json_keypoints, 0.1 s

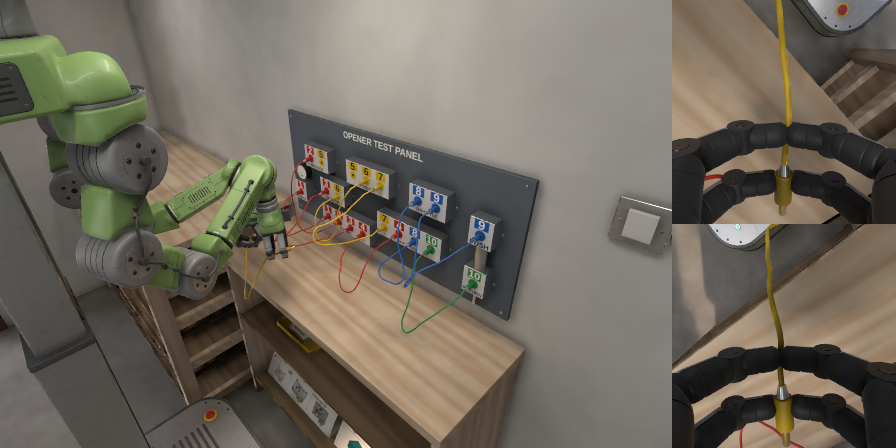R 414 -78 155, 5 -7 -100, 56 83 -3, 0, tips 19 -9 130, 18 5 131, -18 11 129, -18 -12 129. L 427 127 86, 2 2 -100, -72 70 0, 0, tips 19 7 130, 18 -5 130, -18 -11 130, -18 12 130. Base. Camera -50 -914 805, 54 67 -51, 76 -65 -6
{"right": {"points": [408.0, -69.9, 274.6, 408.6, -86.4, 155.3, 419.8, -69.8, 154.7], "thumb": [18.6, -8.5, 130.4], "index": [18.4, 4.6, 131.0], "middle": [-18.4, 10.8, 129.3], "ring": [-18.4, -12.2, 129.5]}, "left": {"points": [424.1, 124.8, 206.0, 419.6, 133.7, 86.0, 433.9, 119.7, 86.1], "thumb": [18.6, 6.9, 130.3], "index": [18.4, -4.6, 130.1], "middle": [-18.4, -11.2, 129.8], "ring": [-18.4, 11.7, 130.0]}, "base": [0.0, 0.0, 0.000]}

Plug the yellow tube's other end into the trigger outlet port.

{"right": {"points": [420.1, -51.2, 304.4, 428.9, -71.3, 186.0, 435.3, -52.4, 185.0], "thumb": [18.6, 2.5, 123.4], "index": [18.4, -9.9, 120.5], "middle": [-18.4, -2.5, 122.0], "ring": [-18.4, 2.7, 121.4]}, "left": {"points": [426.4, 123.5, 246.3, 425.4, 135.8, 126.5, 436.8, 119.3, 126.4], "thumb": [18.6, -2.2, 124.0], "index": [18.4, 10.0, 120.5], "middle": [-18.4, 3.0, 121.6], "ring": [-18.4, -2.8, 121.7]}}
